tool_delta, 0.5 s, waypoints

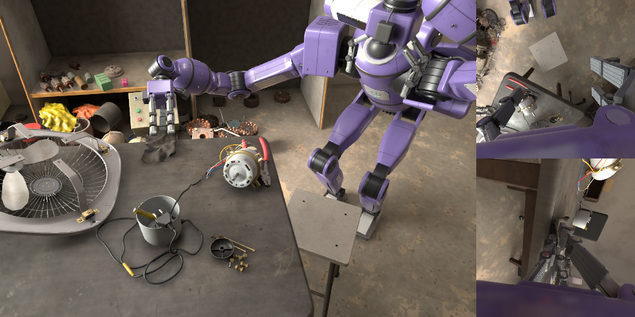R -236 689 892, 11 37 -92, 4 -93 -37, 1. L 320 427 741, 0 100 0, 78 0 -62, 128. Camera 1433, 0 67 74, 100 0 0

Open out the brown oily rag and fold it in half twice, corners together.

R498529511500500500504 L500500500
